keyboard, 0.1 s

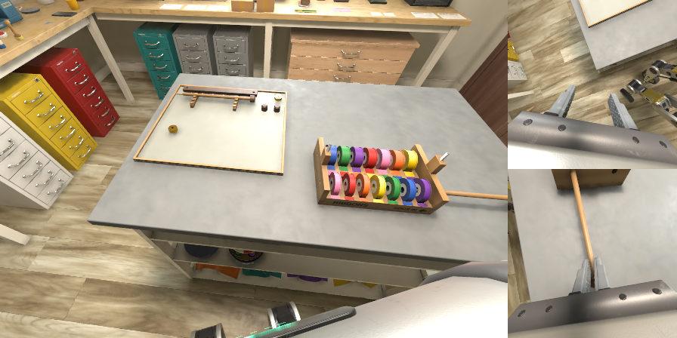R 563 382 222, -39 88 28, 10 -26 96, 8. L -389 211 132, 7 94 34, 76 17 -63, 61. Base. Head -14 52. Camera 428, 0 79 62, 100 0 0

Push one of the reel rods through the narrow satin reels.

R> a16 w1 x8
